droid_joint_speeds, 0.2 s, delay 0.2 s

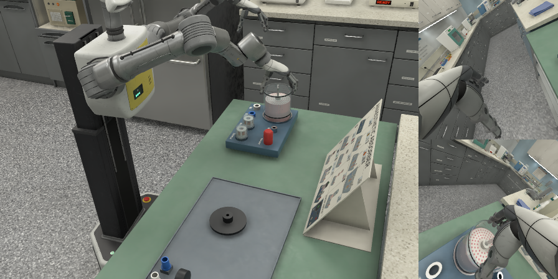R joints 117 18 -108 96 70 -50 98, 635 192 156, 0 0 -100, 95 30 0, 104, tips 8 -15 131, 24 110 136, 6 109 136, -11 106 132. L joints -4 80 37 132 73 -100 50, 443 540 274, -1 -1 -100, -93 -36 1, 104, tips 9 10 133, 25 -112 135, 7 -113 135, -11 -113 131. Torso joints 697. Base. Camera 888 -1304 954, -29 77 -56, 95 31 -7

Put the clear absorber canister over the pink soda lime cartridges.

[0.04, -0.03, -0.11, 0.01, -0.02, 0.10, 0.08, 0.11, 0.000, 0.000, 0.000, 0.000, 0.000, 0.000, 0.000, 0.000, 0.000, 0.001, 0.006, -0.003, 0.00, 0.00, 0.00, 0.00, 0.00, 0.00, 0.00, 0.00, 0.000, 0.000, 0.000, 0.000, 0.000, 0.000, 0.000, 0.000, 0.000, 0.000, 0.000, 0.000, -0.002, 0.000, 0.000, 0.00]
